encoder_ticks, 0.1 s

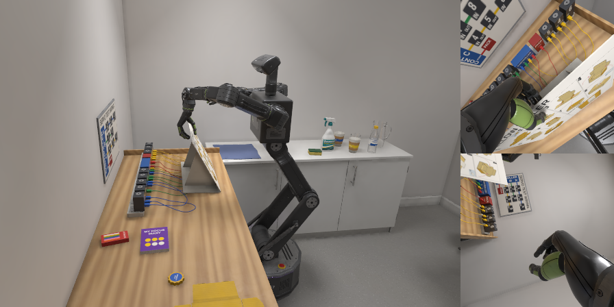R joints 84 138 -89 131 -4 18 52, 318 -473 314, 80 -24 -55, 55 65 53, 7, tips 15 31 125, 15 62 126, 7 44 74, -10 40 66, -21 39 59. L joints 118 23 -111 90 109 -77 55, 464 65 253, -48 6 -87, -87 10 48, 25, tips 15 -27 124, 21 -67 126, 4 -67 125, -12 -67 121, -28 -70 109. Torso joints 440. Base. Camera 522 1772 781, -15 -93 -35, -99 15 3
2999,3616,1038,3536,2008,2258,2640,7,15,31,125,15,62,126,7,44,74,-10,40,66,-21,39,59,3385,2309,785,3072,3287,1176,2672,25,15,-27,124,21,-67,126,4,-67,125,-12,-67,121,-28,-70,109,440,0,0,2048

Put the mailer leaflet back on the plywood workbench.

2999,3616,1038,3536,2008,2258,2640,7,15,31,125,15,63,126,7,44,73,-10,40,66,-21,39,59,3388,2305,793,3050,3295,1162,2656,36,15,-21,124,21,-73,125,4,-72,125,-12,-73,121,-27,-75,109,440,0,0,2048
